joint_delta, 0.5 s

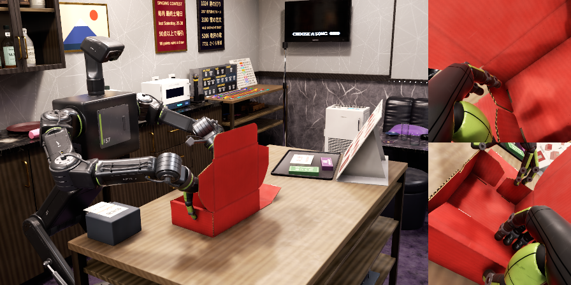R joints 73 37 -66 63 112 -72 -62, 579 -161 63, 2 16 -99, 16 97 16, 44, tips 16 20 124, 21 79 125, 4 80 125, -13 79 122, -27 81 110. L joints 66 25 -63 100 34 -86 55, 560 59 72, 10 1 -100, -99 12 -10, 96, tips 14 32 109, 21 -99 126, 4 -116 119, -12 -104 122, -28 -102 103. Torso joints 347. Base. Camera 1269 -1194 592, -51 82 -25, 85 52 -3

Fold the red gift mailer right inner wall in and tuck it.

R503496495497493498501507t499494501i500501500m500499501r500501500l500501500 L498497500485514499494499t500500500i500501500m500504502r500500500l500500500 B500500500
